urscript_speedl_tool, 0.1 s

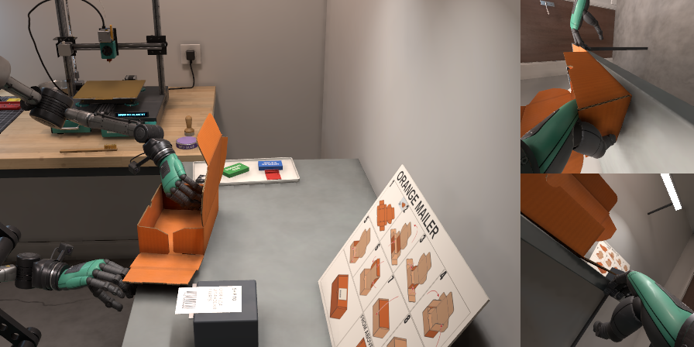R -290 756 1036, 76 63 -18, 61 -78 -15, 53, tips 15 12 124, 21 78 125, 4 82 125, -12 83 122, -28 85 109. L -161 688 1336, 76 65 3, 8 -13 99, 3, tips 15 -35 124, 22 -54 125, 5 -53 123, -12 -52 120, -28 -52 109. Base. Camera 1571, 0 41 91, 100 1 0

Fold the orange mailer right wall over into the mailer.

speedl(in_tool([0.038, 0.133, -0.089, 0.31, 0.01, 0.02]), a=5) # right
rq_move(104) # right
set_thumb([0.000, 0.000, 0.000]) # right
set_index([-0.003, 0.014, 0.007]) # right
set_middle([0.000, 0.000, 0.000]) # right
set_ring([0.000, 0.000, 0.000]) # right
set_little([0.000, 0.000, 0.000]) # right
speedl(in_tool([0.000, 0.000, 0.000, 0.00, 0.00, 0.00]), a=5) # left
rq_move(255) # left
set_thumb([0.000, 0.000, 0.000]) # left
set_index([0.000, 0.000, 0.000]) # left
set_middle([0.000, 0.000, 0.000]) # left
set_ring([0.000, 0.000, 0.000]) # left
set_little([0.000, 0.000, 0.000]) # left
set_base([0.000, 0.000, 0.00])
